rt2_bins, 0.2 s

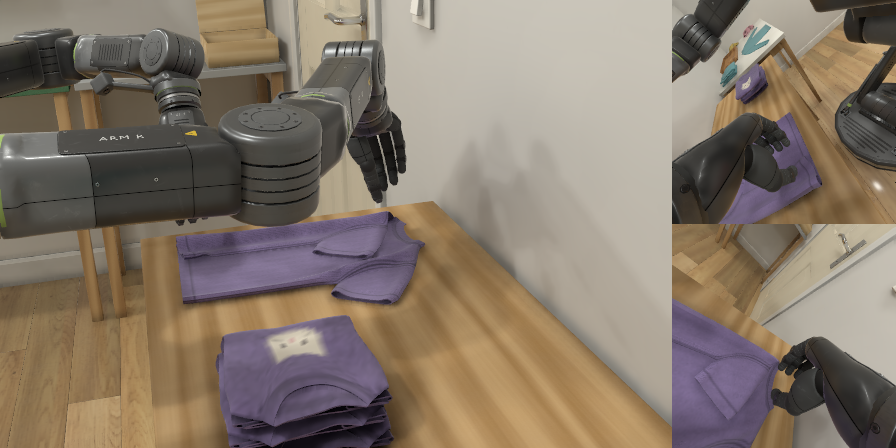R 644 46 86, 19 -9 -98, 40 92 -1, 30, tips 15 25 124, 21 70 125, 4 70 126, -12 71 121, -28 73 109. L 378 119 82, 0 0 -100, 17 99 0, 31, tips 15 -24 124, 21 -70 125, 4 -70 125, -13 -71 121, -28 -73 109. Base. Camera 147 -993 489, 36 86 -37, 91 -40 -5

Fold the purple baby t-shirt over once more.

0 119 109 129 131 134 135 170 128 128 128 128 128 128 128 128 128 128 128 128 128 128 128 126 114 129 128 128 128 172 128 128 128 128 128 128 128 128 128 128 128 128 128 128 128 128 128 128
